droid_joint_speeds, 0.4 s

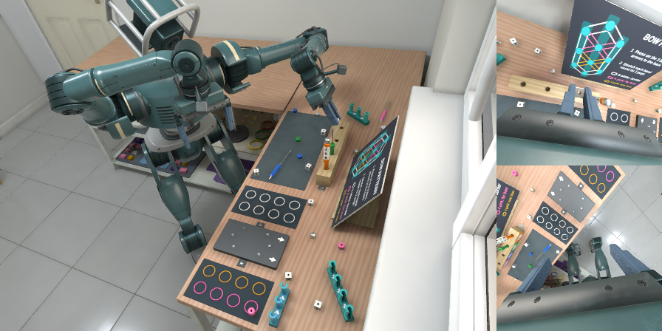R joints 134 13 -102 79 -48 98 -116, 416 -17 1100, 0 0 -100, 0 -100 0, 110. L joints 91 83 -72 128 72 -95 82, 414 388 955, 46 24 -86, 62 -78 11, 16. Torso joints 272. Base. Camera 1105 -186 1638, -68 25 -69, 46 88 -13

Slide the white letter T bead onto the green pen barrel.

[0.00, 0.00, 0.00, 0.00, 0.00, 0.00, 0.00, 0.00, -0.01, 0.02, 0.00, 0.05, 0.00, 0.00, 0.03, 1.00, 0.000, 0.000, 0.000, 0.000]
